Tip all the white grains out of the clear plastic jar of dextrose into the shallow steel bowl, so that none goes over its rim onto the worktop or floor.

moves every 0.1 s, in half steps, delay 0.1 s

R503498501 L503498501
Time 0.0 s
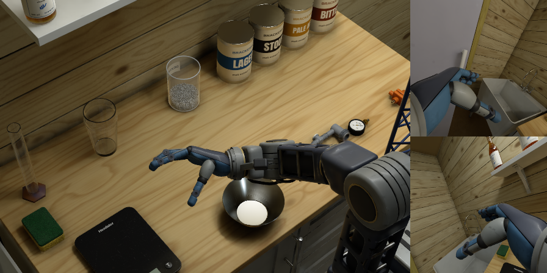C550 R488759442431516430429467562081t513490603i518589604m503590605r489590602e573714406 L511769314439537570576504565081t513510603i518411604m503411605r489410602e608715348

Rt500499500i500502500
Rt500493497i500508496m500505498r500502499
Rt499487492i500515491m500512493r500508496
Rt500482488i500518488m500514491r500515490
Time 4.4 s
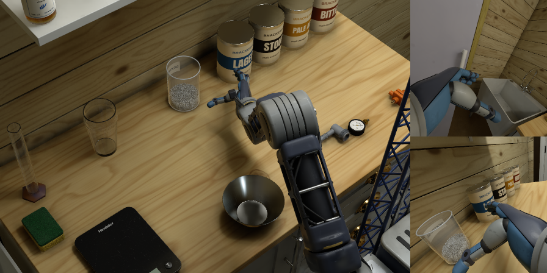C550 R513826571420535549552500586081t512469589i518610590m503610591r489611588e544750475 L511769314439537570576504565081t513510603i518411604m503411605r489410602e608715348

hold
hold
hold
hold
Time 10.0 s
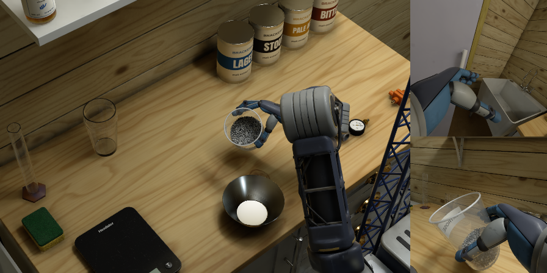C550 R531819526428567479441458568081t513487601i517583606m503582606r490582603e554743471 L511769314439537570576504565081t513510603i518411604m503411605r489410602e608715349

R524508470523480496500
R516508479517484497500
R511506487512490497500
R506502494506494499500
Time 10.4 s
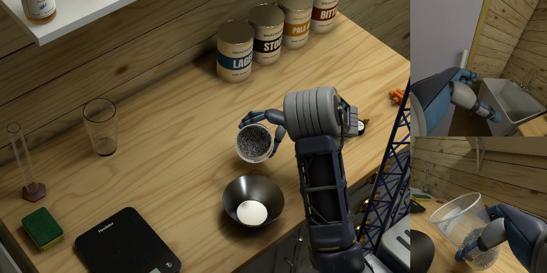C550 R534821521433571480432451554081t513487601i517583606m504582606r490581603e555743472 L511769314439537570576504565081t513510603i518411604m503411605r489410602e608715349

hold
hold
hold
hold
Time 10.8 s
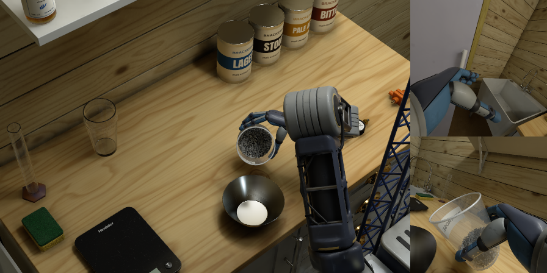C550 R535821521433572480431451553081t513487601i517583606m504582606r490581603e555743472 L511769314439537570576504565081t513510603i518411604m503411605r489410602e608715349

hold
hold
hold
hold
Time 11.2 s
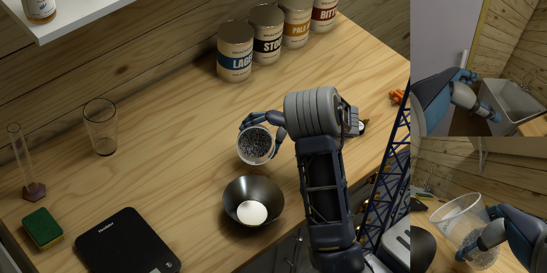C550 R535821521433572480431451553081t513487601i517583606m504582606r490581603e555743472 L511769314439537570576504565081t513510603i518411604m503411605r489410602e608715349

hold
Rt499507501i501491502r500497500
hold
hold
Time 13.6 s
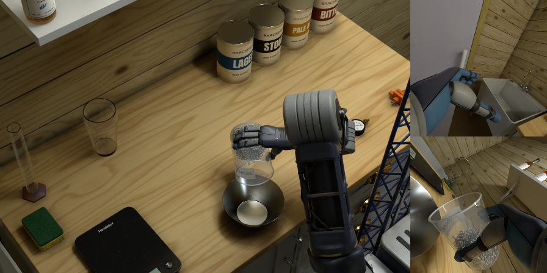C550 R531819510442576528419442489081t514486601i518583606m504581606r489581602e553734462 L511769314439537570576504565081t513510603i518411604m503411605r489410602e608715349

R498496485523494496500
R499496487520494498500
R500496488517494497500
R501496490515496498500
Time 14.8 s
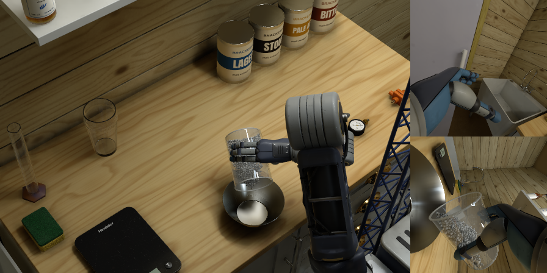C550 R529818504442567546418454465081t516488602i517584606m504582605r489581602e553731456 L511769314439537570576504565081t513510603i518411604m503411605r489410602e608715348

R500496493511498498500
R500498493511498498500
R500498493512496500500
R500496493512496500500t497525505i500481501m500483499r500497500
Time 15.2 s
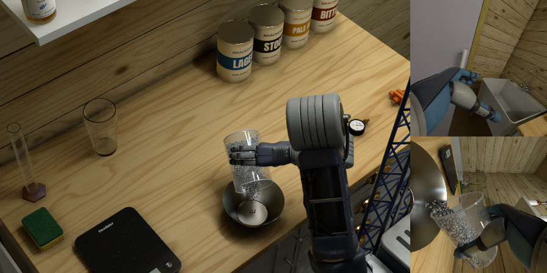C550 R529818503442564551419458459081t517489603i517584605m504583605r489582602e553730455 L511769314439537570576504565081t513510603i518411604m503411605r489410602e608715349

R502496492511498498500
R502498492512498497500
R500498493512496497500t497528505m500485499r500497500
R500498493511496498500
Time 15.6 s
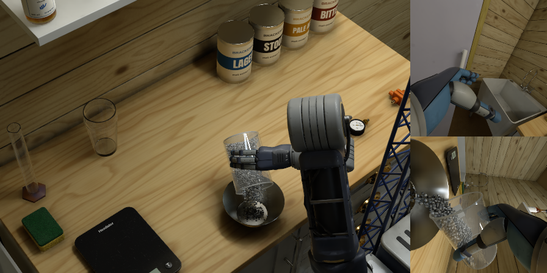C550 R529817501442560555419463454081t516486602i517582605m504582605r489580602e553729454 L511769314439537570576504565081t513510603i518411604m503411605r489410602e608715349

R502496492511496498500
R502496492511498498500
R500498493511498498500
R500498493512496497500
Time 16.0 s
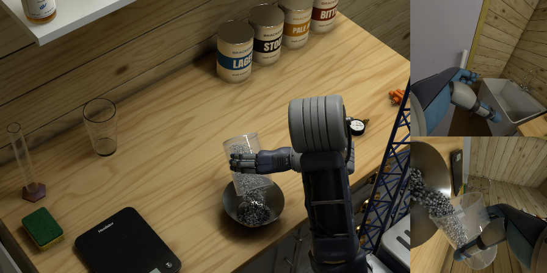C550 R529817500441556558420468450081t516486602i517582605m504581605r489580602e554728452 L511769314439537570576504565081t513510603i518411604m503411605r489410602e608715348

R502496492511496498500
R503496494509498499500
hold
hold
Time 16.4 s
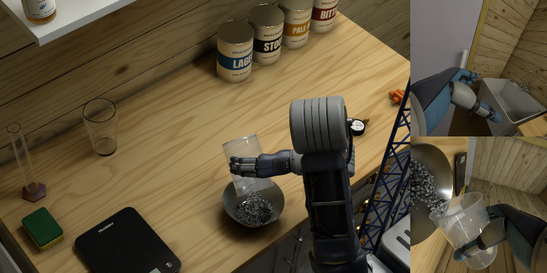C550 R529816498441553561420473446081t516486602i517582605m504581605r489580602e554728452 L511769314439537570576504565081t513510603i518411604m503411605r489410602e608715348

R501500502
hold
Rt499527505r500496500
hold
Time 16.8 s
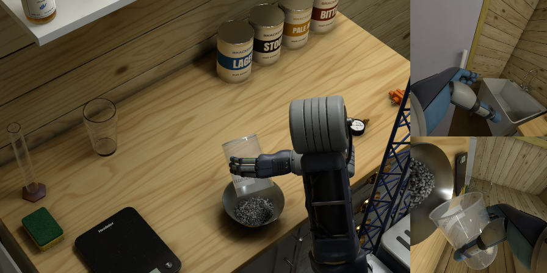C550 R529817498441553561420473446081t516486602i517582605m504581605r489580602e554728452 L511769314439537570576504565081t513510603i518411604m503411605r489410602e608715348

hold
hold
hold
hold
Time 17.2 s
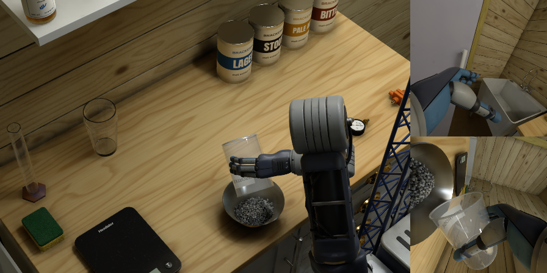C550 R529817498441553561420473446081t516486602i517582605m504581605r489580602e554728452 L511769314439537570576504565081t513510603i518411604m503411605r489410602e608715348

hold
hold
R500494507494502501500
R495486515488506503500
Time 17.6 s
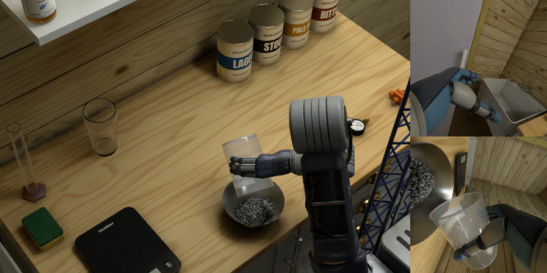C550 R528817499441553560420472446081t516486602i517582605m504581605r489580602e554728452 L511769314439537570576504565081t513510603i518411604m503411605r489410602e608715348

R491482524480512502500
R486482531474516504500
R481482543469522507500
R479482554463528508500
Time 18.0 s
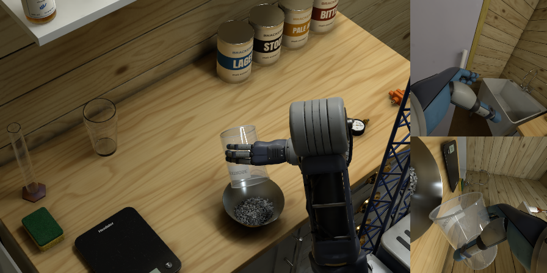C550 R525813506446563556416461463081t516486602i517582605m504581605r489580602e553726449 L511769314439537570576504565081t513510603i518411604m503411605r489410602e608715348

R472482563458532511500
R469482569455534515500
R471486573455536517500
R473490572453536518500
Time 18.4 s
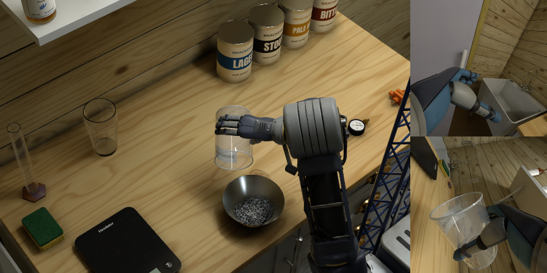C550 R519810520452575546416446500081t516486602i517582605m504581605r489580602e550728450 L511769314439537570576504565081t513510603i518411604m503411605r489410602e608715348

R472494570454536520500
R472496570458538523500
R472498567459538524500
R474498566458536527500
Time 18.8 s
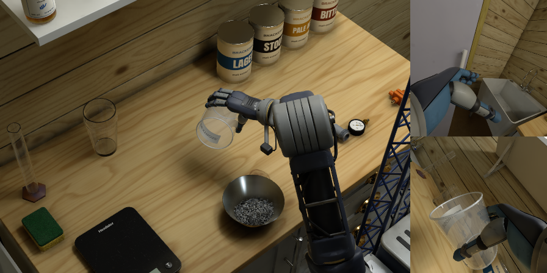C550 R512810535450580533431440541081t516486602i517582605m504581605r489580602e546731454 L511769314439537570576504565081t513510603i518411604m503411605r489410602e608715348

R476500565460536531500
R478504564463536531500
R478506562463536531500
R479506559464536533500
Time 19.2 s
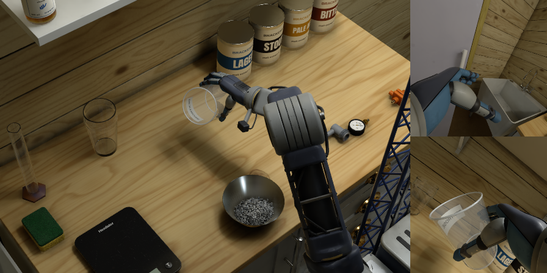C550 R506810548440576524460445573081t516486602i517582605m504581605r489580602e543736460 L511769314439537570576504565081t513510603i518411604m503411605r489410602e608715348

R479508559465536535500
R479510559466536536500
R480514556468538537500t500527505
R480516553469538539500
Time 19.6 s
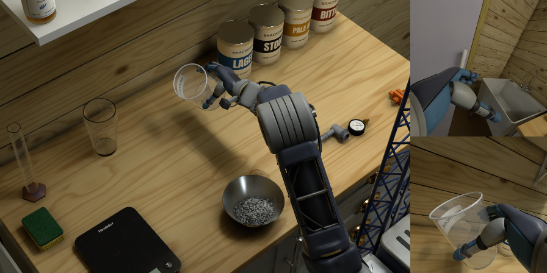C550 R502812559429566523491458591081t516486602i517582605m504581605r489580602e542741464 L511769314439537570576504565081t513510603i518411604m503411605r489410602e608715348

R479518552472536540500
R479520552474536539500
R480524549477538539500
R481530546480538537500
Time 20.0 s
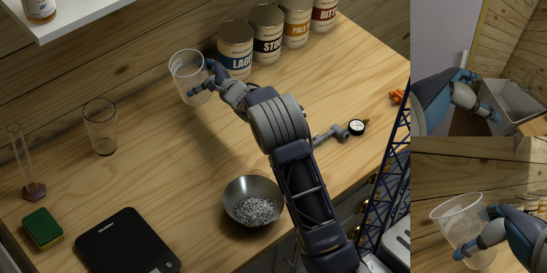C550 R496816571419549532526481595081t517486602i517582605m504581605r489579602e538748470 L511769314439537570576504565081t513510603i518411604m503411605r489410602e608715348

R479540547487534529500
R481548546492530518500
R485556534496520509500
R490556522
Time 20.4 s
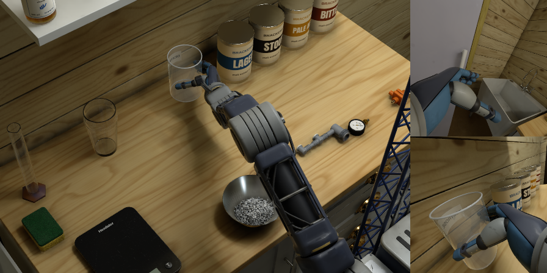C550 R491827582421537548551497586081t517486602i517582605m504581605r489579602e528762475 L511769314439537570576504565081t513510603i518411604m503411605r489410602e608715349

R497546511
R500530504
R501518502t498526505r501496501
R503512501
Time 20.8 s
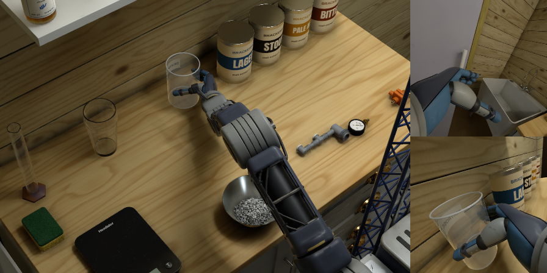C550 R491835584421537549552497586081t517486602i517582605m504581605r489579602e526769477 L511769314439537570576504565081t513510603i518411604m503411605r489410602e608715348

R503506501
hold
Rr500497500
R502498499
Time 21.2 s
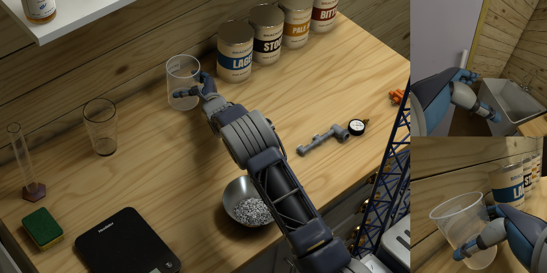C550 R491836584421537549552497586081t517486602i517582605m504581605r489579602e526769478 L511769314439537570576504565081t513510603i518411604m503411605r489410602e608715348

Rt498520505i500487501m500489500r500498500
Rt499506502i500496501m500496500r500499500
Rt500499499i500501500m500501500r500501500
Rt500498498i500503500m500503500r500503500
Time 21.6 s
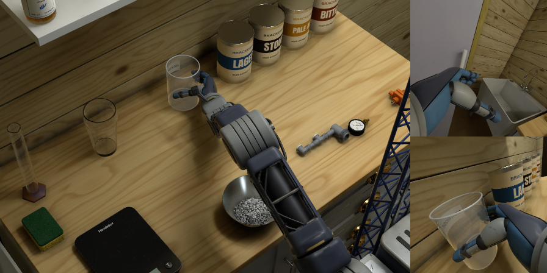C550 R491836584421537549552497586081t516484601i517582605m504582606r489580602e526769478 L511769314439537570576504565081t513510603i518411604m503411605r489410602e608715348

Rt500496497i500504500m500505500r500504500
Rt499490493i500517492m500518493r501517495
Rt498493495i500514493m500516494
Rt497500499m500510495r500513495
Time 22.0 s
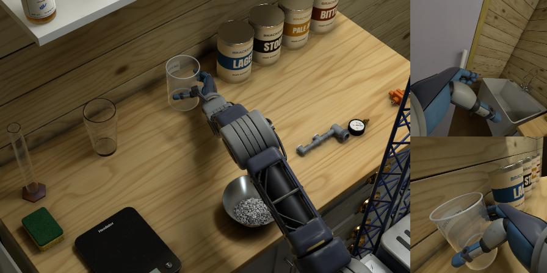C550 R491836584421537549552497586081t515475595i517596600m503597601r490594599e526769478 L511769314439537570576504565081t513510603i518411604m503411605r489410602e608715348

R506498499t498504502
R518494492
R534488480t500501501e507474491
R553474469
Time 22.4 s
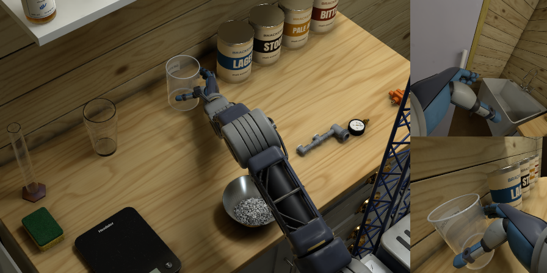C550 R493835582421537549552497586081t513480598i517600598m503600599r489600596e527768477 L511769314439537570576504565081t513510603i518411604m503411605r489410602e608715348

R565462461t499500500
R572448460
R569436459
R562430463
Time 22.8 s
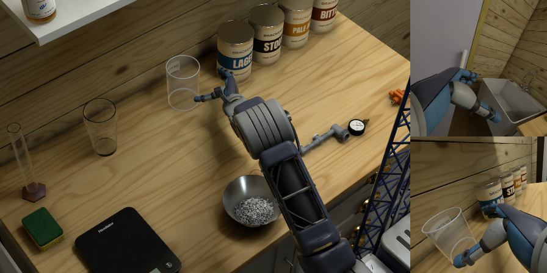C550 R508824573421537549552497586081t513480598i517600598m503600599r489600596e535752472 L511769314439537570576504565081t513510603i518411604m503411605r489410602e608715348

R554430470
R539442479
R527456487
R514476492
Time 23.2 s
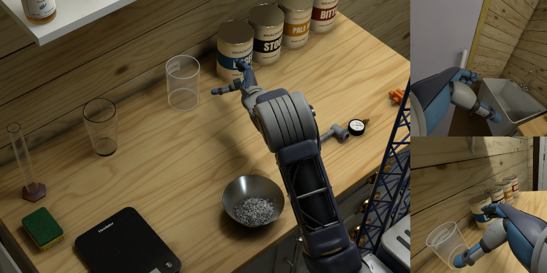C550 R517813568421537549552497586081t513480598i517600598m503600599r489600596e542742466 L511769314439537570576504565081t513510603i518411604m503411605r489410602e608715348

hold
hold
hold
hold
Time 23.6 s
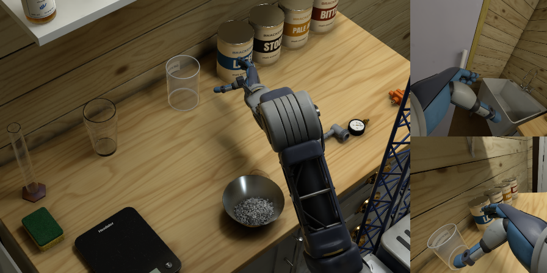C550 R518811567421537549552497586081t513480598i517600598m503600599r489600596e543740464 L511769314439537570576504565081t513510603i518411604m503411605r489410602e608715348

hold
hold
hold
hold
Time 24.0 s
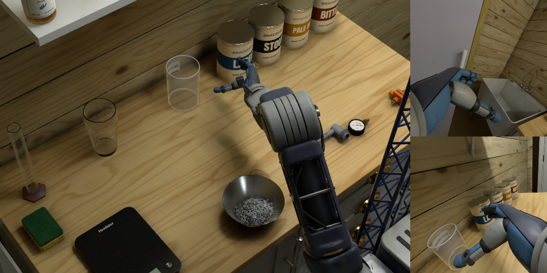C550 R517811567421537549552497586081t513480598i517600598m503600599r489600596e543740464 L511769314439537570576504565081t513510603i518411604m503411605r489410602e608715348

hold
hold
hold
hold
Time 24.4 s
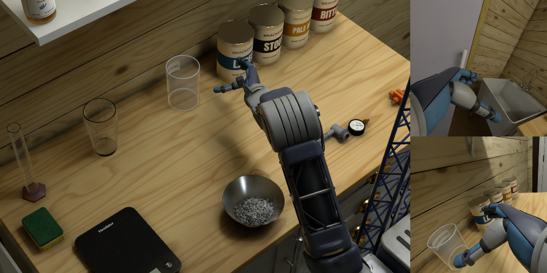C550 R517811567421537549552497586081t513480598i517600598m503600599r489600596e543740464 L511769314439537570576504565081t513510603i518411604m503411605r489410602e608715348

hold
hold
hold
hold
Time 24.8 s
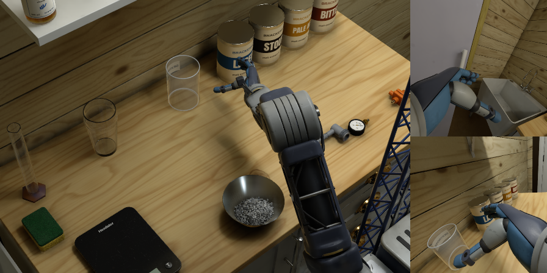C550 R517811567421537549552497586081t513480598i517600598m503600599r489600596e543740464 L511769314439537570576504565081t513510603i518411604m503411605r489410602e608715348

done
